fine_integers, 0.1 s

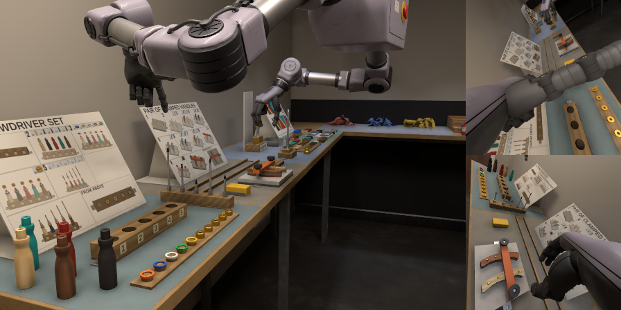R 404 -311 1048, 0 0 -100, 64 77 0, 43, tips 15 18 125, 23 75 125, 5 76 125, -11 40 66, -27 38 59. L 390 329 1122, -9 15 -99, -49 85 17, 76, tips 122 -1 32, 30 -143 97, 5 -40 64, -11 -38 59, -27 -36 55. Base. Camera -260 1040 1196, 51 -84 -18, -86 -52 0
40374,-31140,104821,10625,29558,-22,4258,1511,1790,12458,2303,7510,12507,500,7586,12532,-1133,4047,6640,-2712,3798,5932,39026,32930,112231,7959,-29791,-2571,7595,12194,-59,3175,3026,-14292,9707,500,-4016,6373,-1124,-3775,5895,-2672,-3564,5474,0,0,0

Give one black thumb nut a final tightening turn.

41287,-30406,104806,8274,30293,-17,4253,1500,1750,12454,2329,7438,12492,500,7602,12561,-1151,4026,6602,-2741,3791,5941,39025,32933,112238,7958,-29789,-2561,7590,12227,-107,3218,3075,-14298,9697,500,-3991,6445,-1085,-3707,5865,-2695,-3479,5525,0,-6,-1
